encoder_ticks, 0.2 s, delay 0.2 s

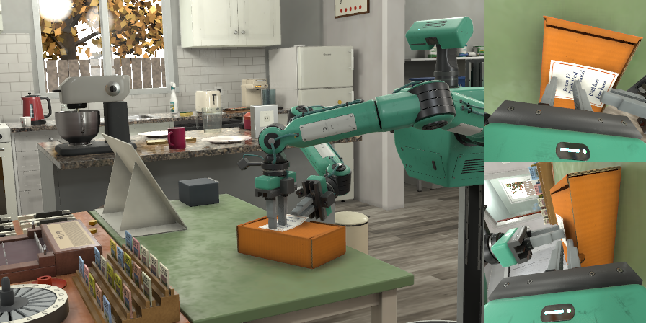R joints 91 -5 -111 83 9 -52 14, 671 260 86, 80 52 -29, -24 -16 -96, 8. L joints 106 32 -119 65 111 -78 -30, 740 300 84, -1 -1 -100, -84 -55 1, 30. Torso joints 521. Base. Camera 1220 1674 457, -27 -95 -15, -96 28 -4
3083,1987,783,2993,2147,1461,2206,8,3250,2417,698,2789,3314,1156,1710,30,521,0,0,2048

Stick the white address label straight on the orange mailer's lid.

3101,2009,783,3044,2160,1441,2208,9,3244,2411,699,2775,3322,1150,1707,30,517,0,0,2048
